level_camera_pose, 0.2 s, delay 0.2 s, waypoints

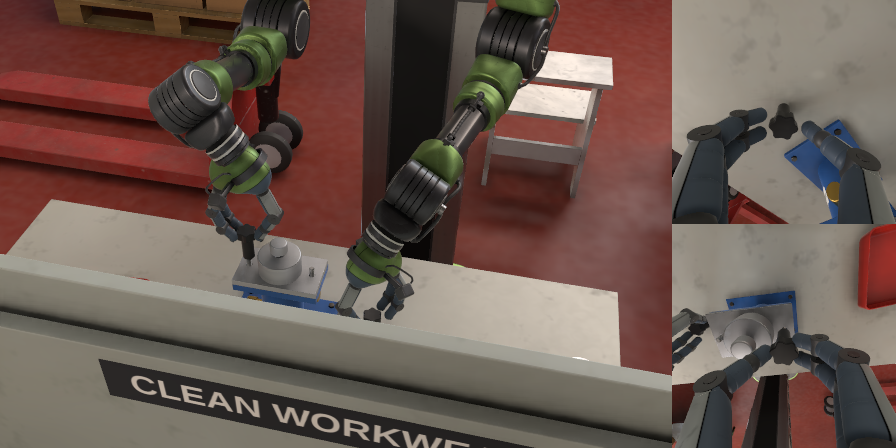R -142 792 881, 0 100 0, -96 0 26, 21, tips 0 -21 144, 12 17 146, -12 18 146. L 52 930 833, 0 100 0, -86 0 -51, 38, tips 0 28 146, 12 -27 146, -12 -26 146. Base. Camera 1835, 0 66 75, 100 1 0
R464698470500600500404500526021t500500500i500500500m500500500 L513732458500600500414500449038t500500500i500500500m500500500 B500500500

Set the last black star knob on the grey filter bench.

R464695470500600500404500526006t500512496i500490497m500487495 L513733458500600500414500449038i500501500
